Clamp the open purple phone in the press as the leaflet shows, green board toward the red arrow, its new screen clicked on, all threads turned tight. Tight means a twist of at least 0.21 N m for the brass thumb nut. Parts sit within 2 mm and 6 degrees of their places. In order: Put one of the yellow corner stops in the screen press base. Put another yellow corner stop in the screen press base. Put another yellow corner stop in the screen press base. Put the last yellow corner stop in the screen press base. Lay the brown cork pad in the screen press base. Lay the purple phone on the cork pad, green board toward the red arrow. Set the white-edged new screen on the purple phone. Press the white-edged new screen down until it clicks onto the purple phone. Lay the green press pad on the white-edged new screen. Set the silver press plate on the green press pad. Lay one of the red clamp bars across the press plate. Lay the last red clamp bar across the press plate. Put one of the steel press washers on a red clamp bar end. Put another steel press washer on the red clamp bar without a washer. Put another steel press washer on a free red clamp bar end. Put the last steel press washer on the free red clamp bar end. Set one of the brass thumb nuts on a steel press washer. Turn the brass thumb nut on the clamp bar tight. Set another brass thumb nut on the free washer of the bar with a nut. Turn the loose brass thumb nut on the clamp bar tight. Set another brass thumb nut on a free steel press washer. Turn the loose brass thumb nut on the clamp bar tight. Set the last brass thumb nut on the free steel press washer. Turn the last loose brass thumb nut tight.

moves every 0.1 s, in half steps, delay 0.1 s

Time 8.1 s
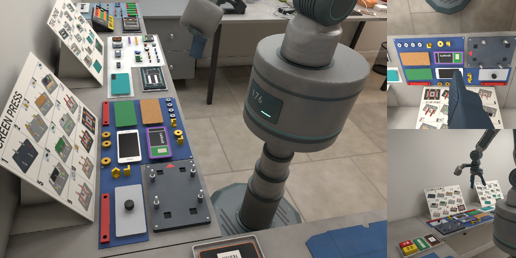C540 R505585420483598502489501401090e575453449

R503542502e498544499
R502540501e500544500
R502540501e500544500
R503542500e498544499
R503542500e498544499
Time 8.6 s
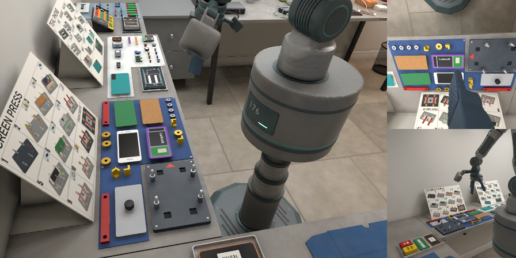C540 R505596420483598502489500401090e575464449

R502540501e500544500
R502542501e500544500
R502540501e500544500
R502542501e498544499
R502540501e500544500
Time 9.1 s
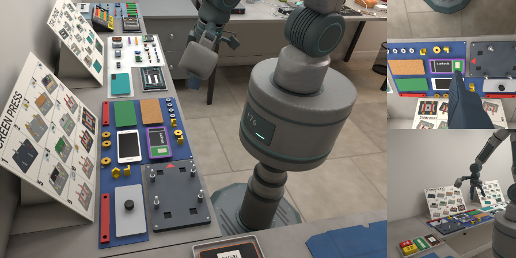C540 R505608420483598502489500401090e575475449

R503542500e498544499
R503542500e498544499
R502542501e498544499
R502542501e498544499
R502542501e498544499
